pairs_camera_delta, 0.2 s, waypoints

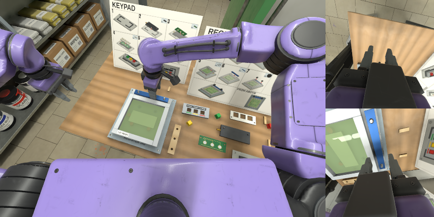R -33 -76 570, 0 43 90, 31 -86 41, 46. L -376 -59 512, 0 44 90, 30 -86 42, 36. Base. Head 0 64. Camera 1447, 0 -44 -90

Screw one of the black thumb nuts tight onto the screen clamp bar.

R: position x=+114 y=+22 z=-18 rotation rx=-0.3 ry=+1.8 rz=+3.6 | L: position x=+2 y=+0 z=+0 rotation rx=+0.1 ry=+0.2 rz=-0.1 | base forward=+0 left=+0 turn_left=+0.0 | head pan=+0.0 tilt=-0.1
